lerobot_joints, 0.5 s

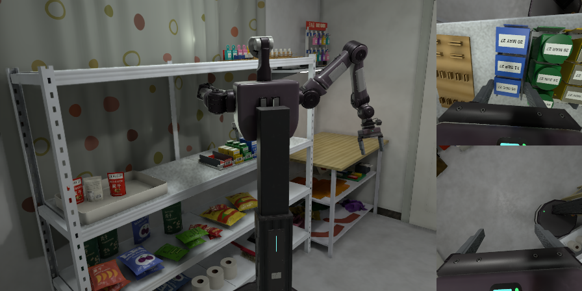R joints 9 137 -75 119 -38 14 78, 72 -592 125, -29 -9 -95, -20 98 -4, 110. L joints 95 11 -106 67 -70 10 2, 587 22 120, 8 -12 -99, -55 82 -14, 66. Torso joints 933. Base. Camera -1504 364 633, 96 -8 -26, -10 -99 -5
{"right_j1.pos": 9.4, "right_j2.pos": 137.4, "right_j3.pos": -75.4, "right_j4.pos": 119.4, "right_j5.pos": -37.6, "right_j6.pos": 14.4, "right_j7.pos": 77.9, "right_grip.pos": 100, "left_j1.pos": 95.3, "left_j2.pos": 11.4, "left_j3.pos": -106.1, "left_j4.pos": 67.0, "left_j5.pos": -69.6, "left_j6.pos": 10.3, "left_j7.pos": 1.6, "left_grip.pos": 60, "t1.pos": 932.9, "forward.pos": 0.0, "left.pos": 0.0, "turn_left.pos": 0.0}

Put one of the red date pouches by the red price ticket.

{"right_j1.pos": 9.3, "right_j2.pos": 136.9, "right_j3.pos": -75.4, "right_j4.pos": 119.0, "right_j5.pos": -37.5, "right_j6.pos": 14.3, "right_j7.pos": 77.9, "right_grip.pos": 100, "left_j1.pos": 97.2, "left_j2.pos": 36.3, "left_j3.pos": -99.1, "left_j4.pos": 94.1, "left_j5.pos": -64.8, "left_j6.pos": 4.1, "left_j7.pos": 7.5, "left_grip.pos": 60, "t1.pos": 934.9, "forward.pos": -0.1, "left.pos": 0.3, "turn_left.pos": 0.0}
